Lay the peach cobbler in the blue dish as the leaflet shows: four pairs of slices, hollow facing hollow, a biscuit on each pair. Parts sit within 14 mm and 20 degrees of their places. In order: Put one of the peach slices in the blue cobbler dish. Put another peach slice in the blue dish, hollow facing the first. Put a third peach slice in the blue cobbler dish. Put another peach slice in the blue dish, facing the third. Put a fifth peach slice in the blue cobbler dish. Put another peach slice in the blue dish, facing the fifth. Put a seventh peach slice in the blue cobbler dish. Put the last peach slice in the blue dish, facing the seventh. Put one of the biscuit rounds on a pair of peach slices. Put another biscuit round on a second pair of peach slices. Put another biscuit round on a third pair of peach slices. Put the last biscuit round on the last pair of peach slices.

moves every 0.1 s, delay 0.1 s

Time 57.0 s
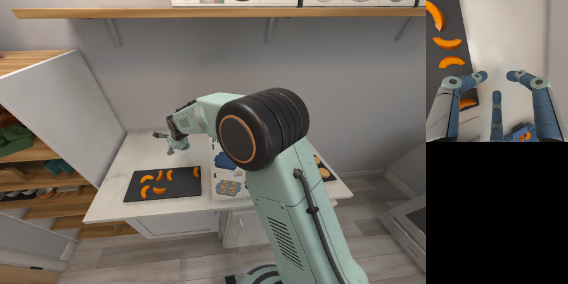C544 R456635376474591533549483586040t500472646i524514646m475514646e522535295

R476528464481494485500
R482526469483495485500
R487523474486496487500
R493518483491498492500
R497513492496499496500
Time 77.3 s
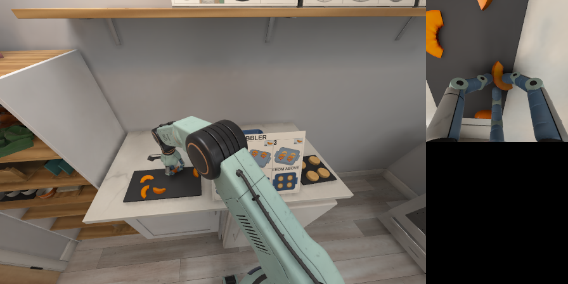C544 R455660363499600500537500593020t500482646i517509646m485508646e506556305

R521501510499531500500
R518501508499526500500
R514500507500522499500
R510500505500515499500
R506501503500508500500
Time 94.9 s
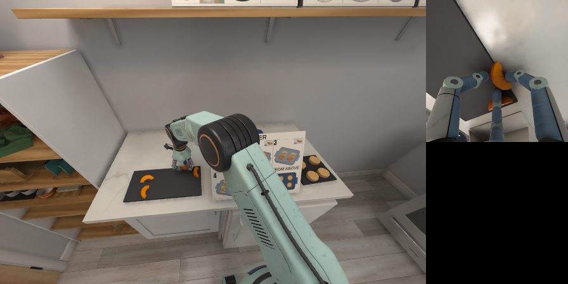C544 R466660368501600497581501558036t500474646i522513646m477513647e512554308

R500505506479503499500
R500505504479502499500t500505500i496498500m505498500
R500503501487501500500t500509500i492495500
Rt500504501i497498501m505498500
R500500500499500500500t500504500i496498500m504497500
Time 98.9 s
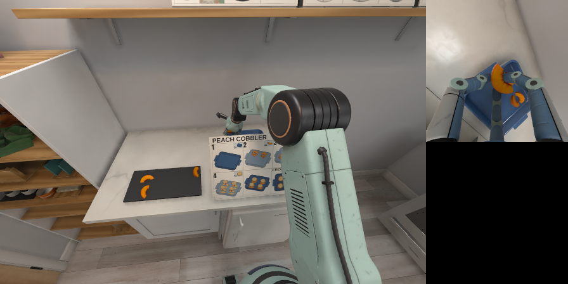C544 R531637412492592538580483558024t500481647i518510647m482510646e547540309

R538524482474499494500
R531524483477499495500
R525523483480499496500
R514517489487500498500
R506512495
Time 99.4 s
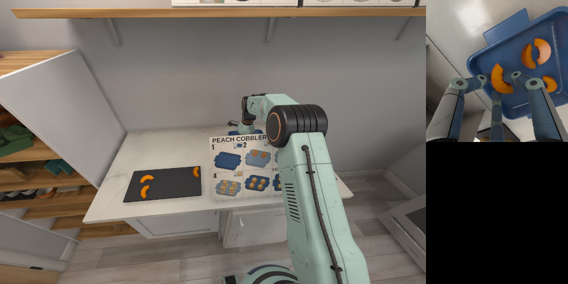C544 R549649401501600498578501563024t500481647i518510647m482510646e552554321

R502508498498500500500
R501504499499500500500
hold
hold
hold
R500502500
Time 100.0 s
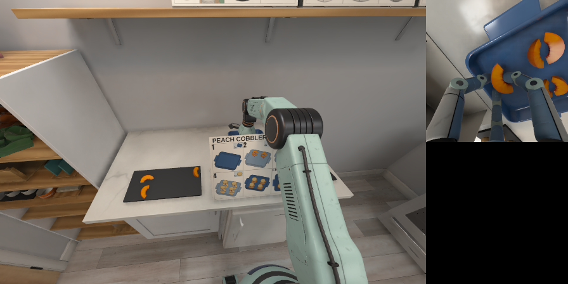C544 R550652401501600494578503563024t500481647i518510647m482510646e553557323

R500505500
R500510499
R500515499
R500516500
R500515500
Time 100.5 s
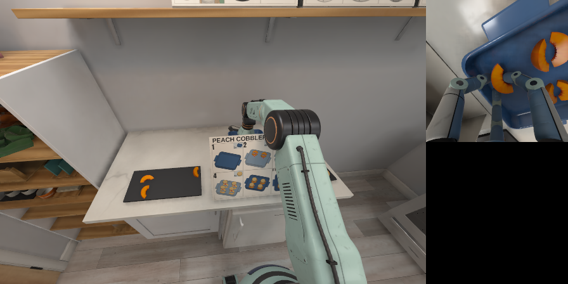C544 R550657400501600494578503563024t500481647i518510647m482510646e553559324

R500512500
R500508500
R500503500t500500499i498499499m501500499
Rt500497500i501501500m498502500
Rt500495500i504502500m496503500
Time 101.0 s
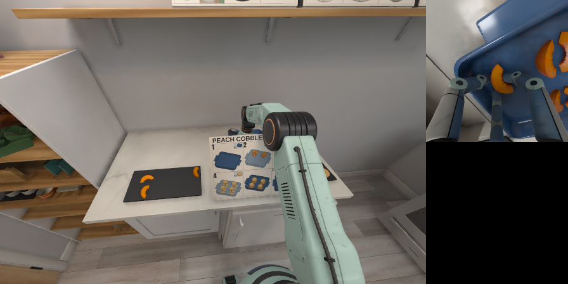C544 R550662400501600494578503563025t500480646i518511647m482510646e553561325

Rt500495500i504502500
Ri504502500
Ri503502500
hold
hold
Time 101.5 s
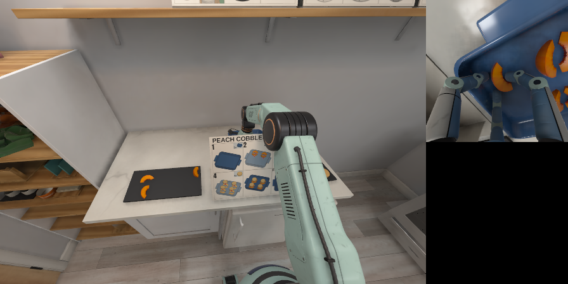C544 R550662400501600494578503563035t500475646i522513646m478512646e553561325

R499494500i500500501
R496487501501500500500t500497500i502501500m497502500
R489477503506499500500
R480470505511498501500
R469465507516497502500
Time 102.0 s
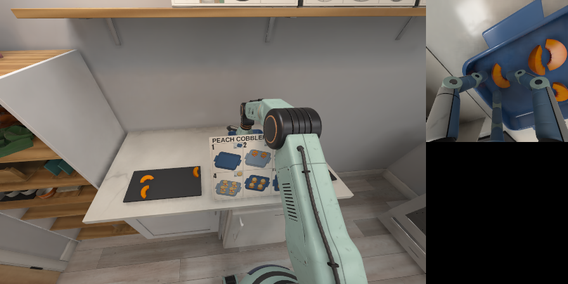C544 R547654402500600500577499564040t500472646i524514646m476514646e552557323

R459464508519497503500
R453465506521497504500
R451468503521496505500
R449470500520496506500
R449473498518496507500
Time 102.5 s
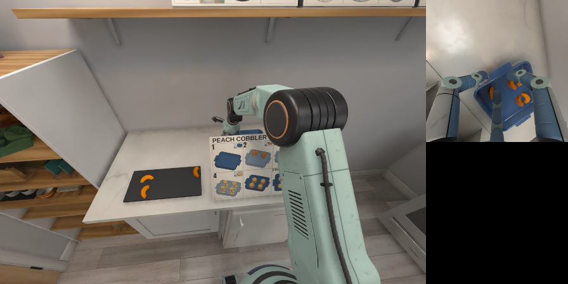C544 R523636406492593536574481565041t500472646i525514646m475514646e545539308

R447477496516495508500
R444480493514495508500
R442483490512495508500
R440486487510494509500
R441491483506494508500
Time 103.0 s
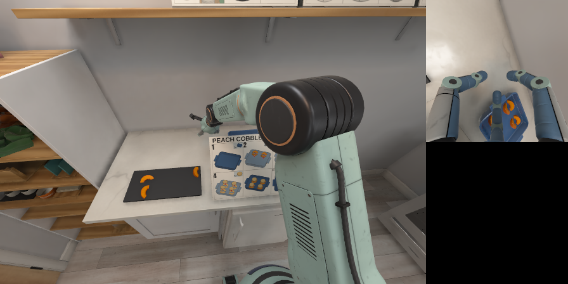C544 R491624403476578558571474565041t500472646i525514646m475514646e537531297

R444495478503494507500
R444499472500493506500
R446502467498493505500
R450507462495494502500
R453510459492494500500
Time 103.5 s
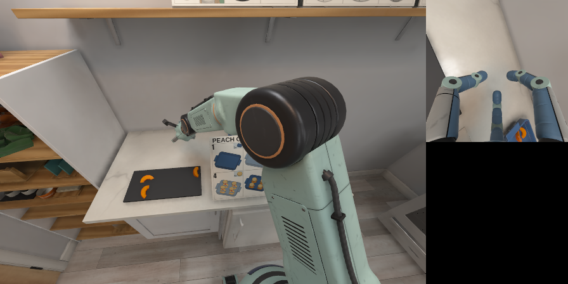C544 R461623388461573556566480572041t500472646i525514646m475514646e529530292

R456513457490494498500
R459516457489494496500
R461519457487494494500
R463522457485495491500
R466523459485495488500
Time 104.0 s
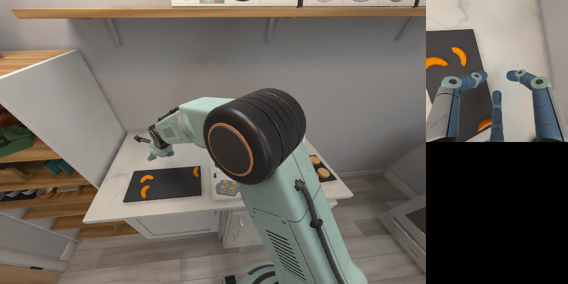C544 R439632364463586535557491582041t500472646i525514646m475514646e518533289

R468524460485495486500
R472524461485496484500
R475525461485496483500
R481523466488497485500
R488521472490498487500
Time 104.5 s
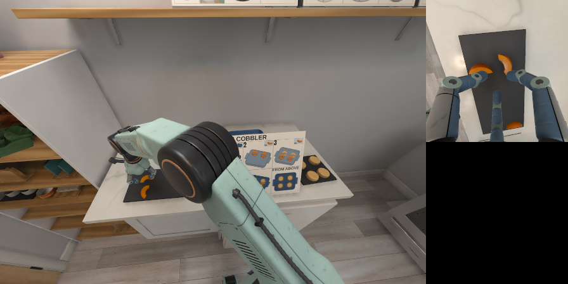C544 R424645341489599508549499587041t500472646i525514646m475514646e499548290

R494516482494499491500
R497512492497500496500
R499507497499500499500
R500504499
hold
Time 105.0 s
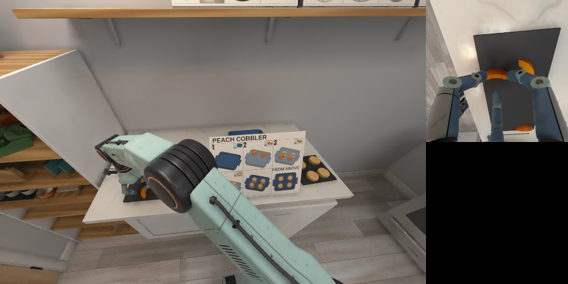C544 R422652334500600500548500588041t500472646i525514646m475514646e491558290

hold
hold
R500504500
R500508500
R499514500
R499517500
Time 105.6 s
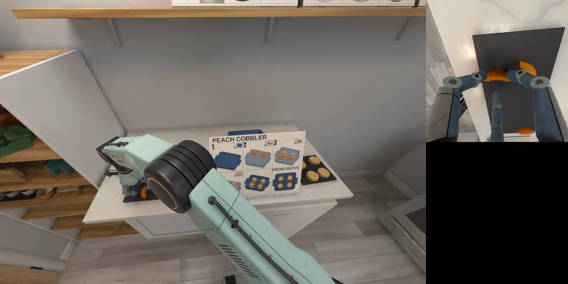C544 R422655334500600500548500588041t500472646i525514646m475514646e490559290

R499515500
R500510500
R500504500500500500500
R500501500
Rt500505500i496498500m504497500
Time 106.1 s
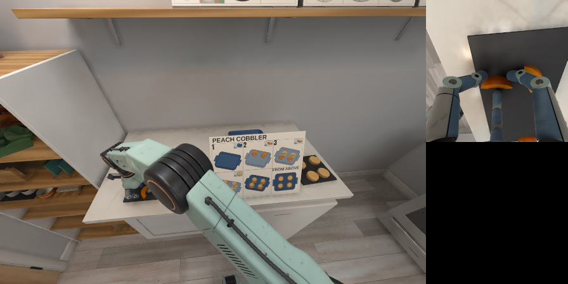C544 R421660334500600500548500588041t500472646i525514646m475514646e489562291

Ri492495500m508495500
Rt500505500i496498500m504498500
R500500500t500505500i496498500m504498500
Rt500502500i499500500m501500500
Rt500501499i497498499m503498499
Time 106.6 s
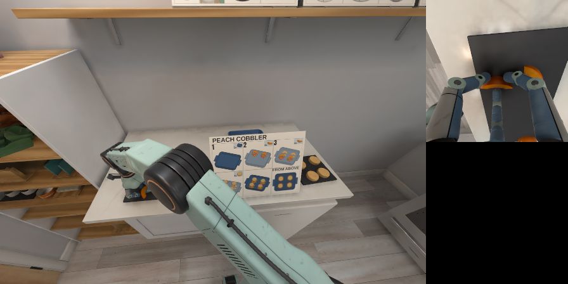C544 R421660334500600500548500588027t500479646i519511646m481511646e489562291

Rt500502500i498499500m502499500
Ri498499499m502499499
Rt500502500
Rt500502499i498499499m502499499
hold
Ri499499500
hold
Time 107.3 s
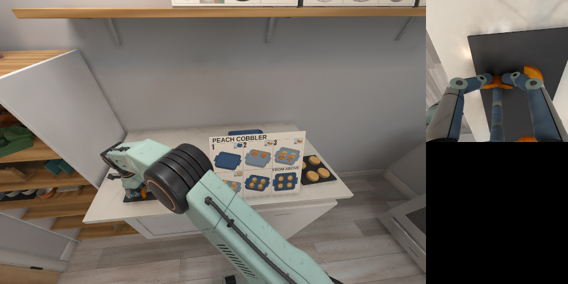C544 R421660334500600500548500588022t500481646i516509645m483510646e489562291

hold
R503500502500497500500
R506500504500494500500
R510500508500489500500
R514500510500485499500
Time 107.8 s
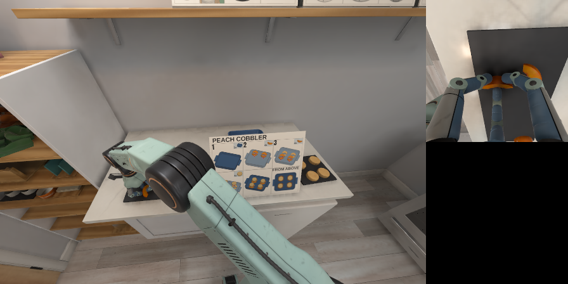C544 R423660335500600500542500591021t500481646i516509646m484510646e490561291

R518501513500481499500
R521501516500477500500
R523500517500475500500
R524500518500475500500
R524501518500475499500
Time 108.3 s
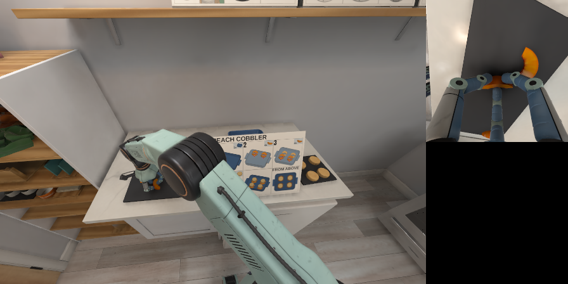C544 R434660343500600500502500600021t500481646i516509646m484510646e495558295

R523500517500476499500
R523500518500476500500
R524501518500475500500
R524501518500475500500m501499500
R523500517500476500500
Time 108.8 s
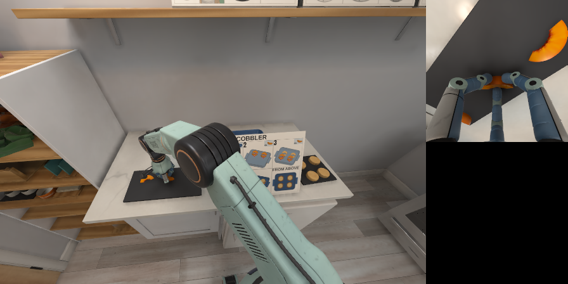C544 R447660353500600500457500590021t500482646i516509646m484510646e502555300

R524500518500475499500
R524501518501475499500
R523501518501476500500
R522500517500477500500
R519500515500480499500
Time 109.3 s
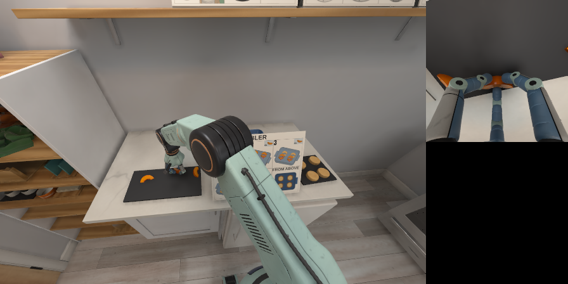C544 R460660363500600500421500561021t500482646i516509646m484509646e508554304

R516501512500484499500
R510501508500489500500
R506500505500494500500
R503500502500497500500
R501501501
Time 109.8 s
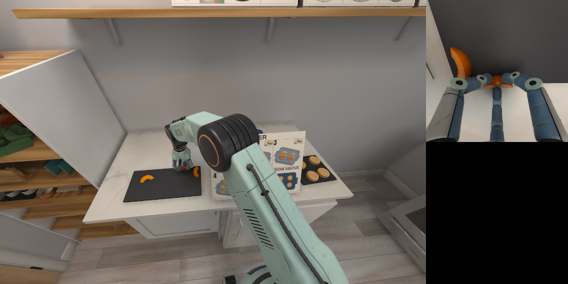C544 R466660368500600499409500542021t500482646i516509646m484510646e512554307

hold
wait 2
Rt500499500
R500500500498500500500t500497500i502502500m498501500
R500501503491499499500t500494501i505504501m494503501
R500503506483498498500t500493501i506504501m493504501
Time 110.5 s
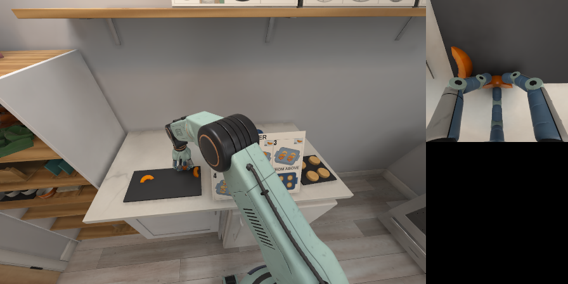C544 R466660368500600497409502541024t500479646i517510646m483510646e512554308

R500504506479498497500
R500505504480498498500t500504500i496498500m504498500
R500503501488499499500t500505500i496498500m505497500
Rt500505500i496497500
Rt500505500i496498500m504497500
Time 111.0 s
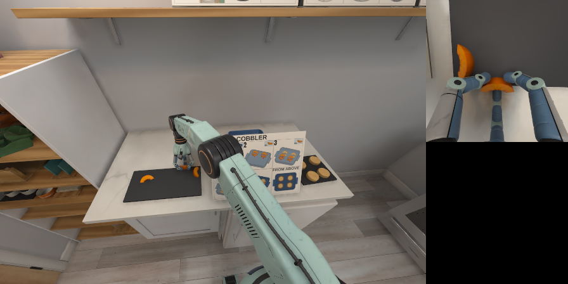C544 R466661369504595468408516536027t500478647i519511647m481511647e509578318

Rt500503499i497498498m504498498
Rt500503499i496498498m505497498
Rt500503499m505497498
R500498500i496498499
R500495500
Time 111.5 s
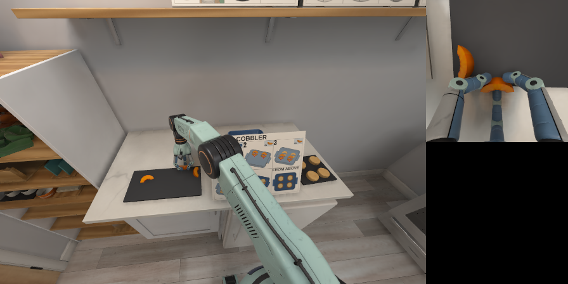C544 R466661369504595468408516536024t500480647i518510646m482510647e509578318

R500491499
R500489498
R501488495
R501489493
R500490493
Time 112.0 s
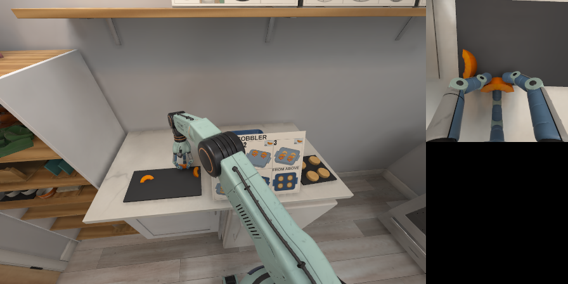C544 R467656367504595468408516536024t500480647i518509647m482510647e510574317

R500494494
R501497497
hold
hold
R500500500
R500499500
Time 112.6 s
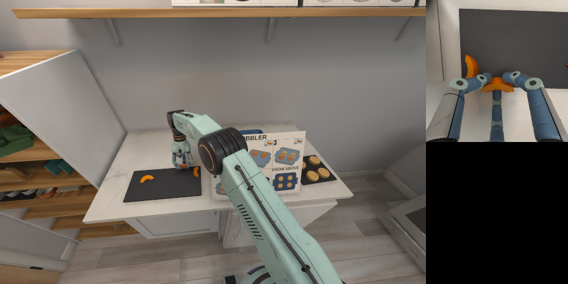C544 R467654365504595468408516536024t500480647i517509647m482510647e510570316

R500496503502502501500
R501492508505506502500
R504487515510512503500
R507483521515517505500
R511479526519522507500
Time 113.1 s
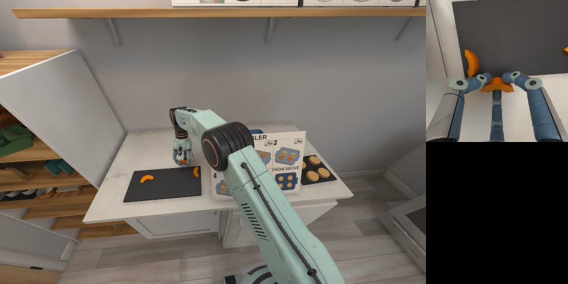C544 R468650370498598478413509549024t500480647i517509647m482510647e513564314

R514478530521525509500
R517477530520527511500
R520476529519528512500
R523477528518529513500
R525479529517530514500
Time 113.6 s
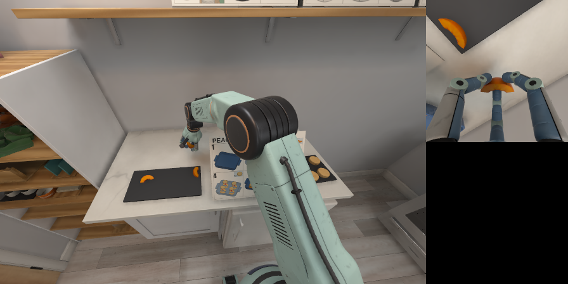C544 R476638388479595521449471581024t500481647i517509647m482510647e525543305

R526481530514530516500
R528483531513531518500
R531487531510532519500
R533491530507531520500
R535495527504530520500
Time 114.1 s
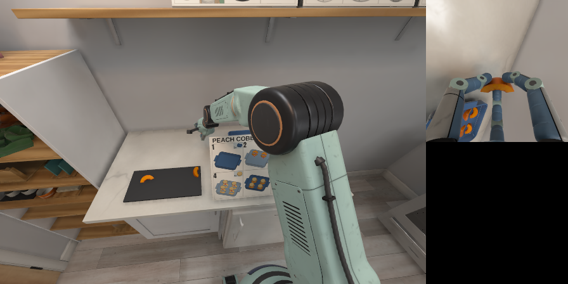C544 R491628406474579556514446583024t500481647i517509646m482510647e535534300

R539498524501532521500
R541502519497532522500
R543505513494531521500
R543508508490530519500
R543511505487531518500
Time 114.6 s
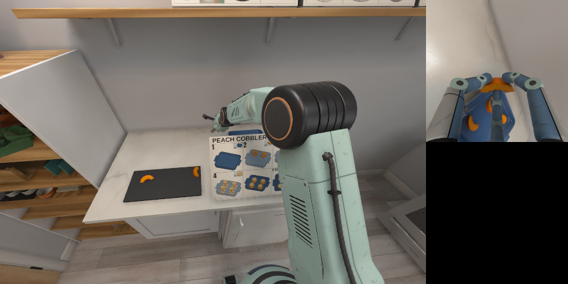C544 R513629416482573566575467557024t500481647i517509646m482510647e542535303

R541514503484531517500
R539517501481530514500
R537520501479530512500
R534521500477530510500
R531521498477528507500
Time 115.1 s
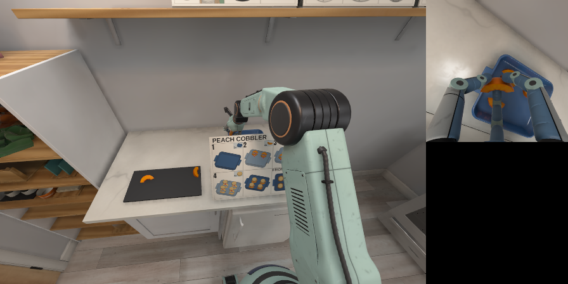C544 R535638417493589545600503509024t500481647i517509646m482510647e548540310

R529521496477527505500
R525520494479524503500
R520519493482519501500
R512516494488512500500
R506513497494506500500
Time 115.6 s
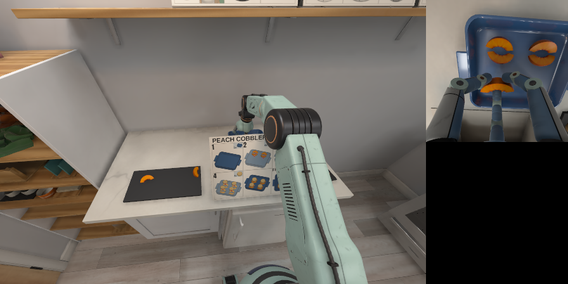C544 R548649413499600510593504464024t500481647i517509646m482510647e552558323

R503508498497503500500
R501504499
hold
hold
R500502500
R500505500
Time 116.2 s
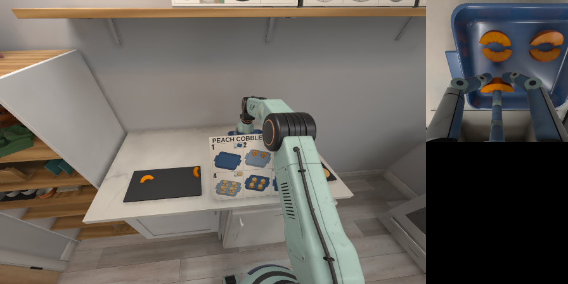C544 R549652412500600506592503460024t500481647i517509646m482510647e553562325

R500510500
R499515500
R499517500
R500516500
R500510500
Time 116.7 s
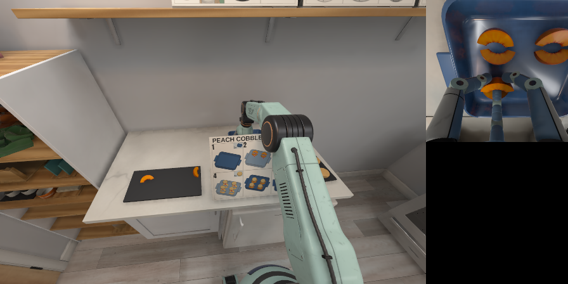C544 R549658412500600505592502460024t500481647i517509646m482510647e553565327

R500507500
Rt500500499i498500499m503499498
R500501500t500497500i502502500m499501499
Rt500495500i504504500m496502500
Rt500495500i504504500m496502500
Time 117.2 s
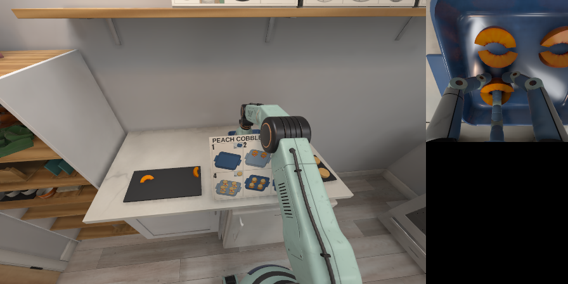C544 R549662412500600506592503460025t500479647i518509646m482510646e553566327

Rm496503500
Rm496502500
Ri501500500
Rm498501501
hold
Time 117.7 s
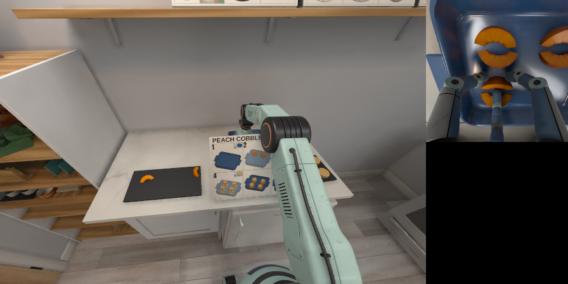C544 R549662412500600506592503460035t500474647i522513646m478513646e553566327

hold
R499494501501500500500
R497486502502499500500t500497500i502501500m496502501
R490476503507496500500m498501500
R482469505513492500500i502501500
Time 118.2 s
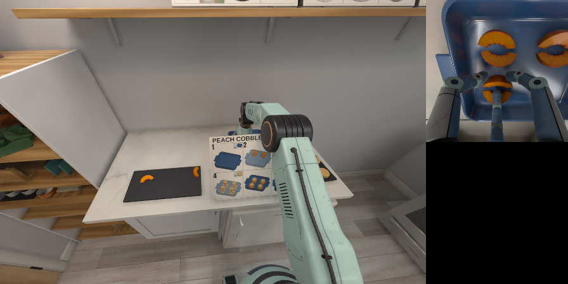C544 R548658413500600508592504462039t500473647i523513647m475514647e552564326

R472467505518488499500
R465467504522486499500
R461468500523484499500m501500500
R458469496523483499500
R452470493521481498500
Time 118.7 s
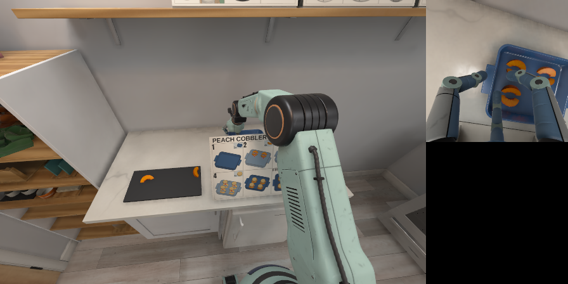C544 R530640415494590544599512489041t500471647i524514647m475514647e547544313

R448472492518480497500
R445477491515479495500
R444482489511479494500
R442487484508478493500
R443491479505478492500
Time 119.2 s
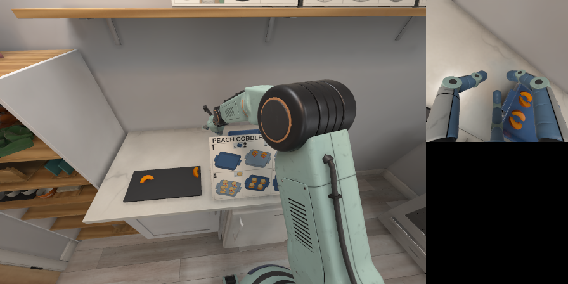C544 R501626410479575562595501530040t500471647i524514647m476514647e539534301

R445497472501478490500
R449503466498478488500
R459511461494479486500
R467518457490480484500
R481524457486482483500
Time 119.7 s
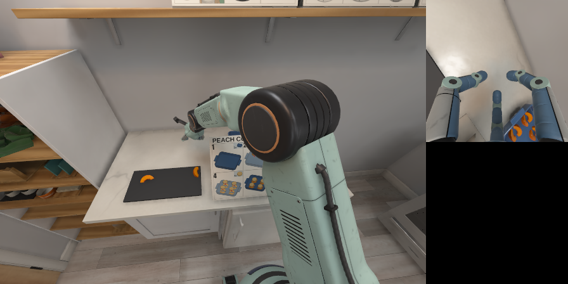C544 R474628392473582550573484566040t500471647i525514647m476514647e530532296

R493529457483484481500
R505531460480486480500
R512531463479488480500
R516528468481491483500
R516525474483494485500
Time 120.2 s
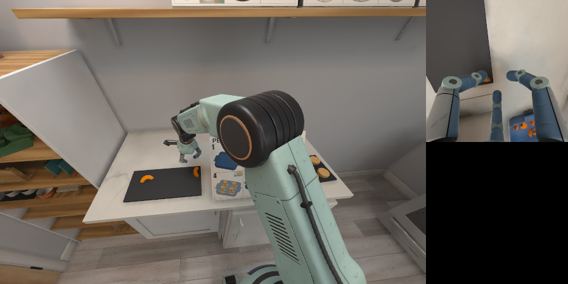C544 R475644369496599515546488588040t500471647i525514647m476514647e522537298

R512520484489497490500
R507514493494499495500
R504507497
R502504499499500499500
hold
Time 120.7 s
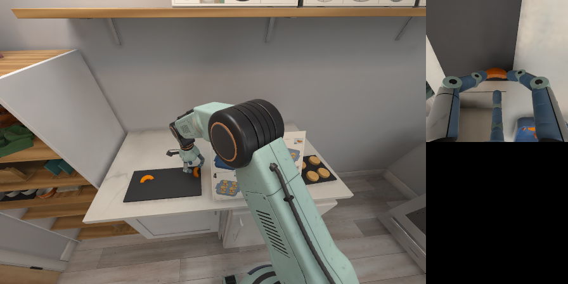C544 R480652362509600501541495591040t500471647i525514647m476514647e518543301

hold
hold
R500503500
R501508499
R501514499
R501517499
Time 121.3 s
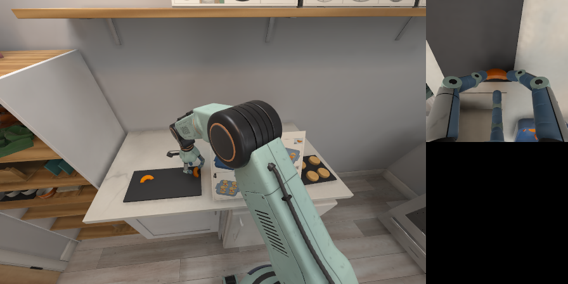C544 R480654362509600501541495591040t500471647i525514647m476514647e518544302

R500515499
R500511500
R500505500
hold
hold
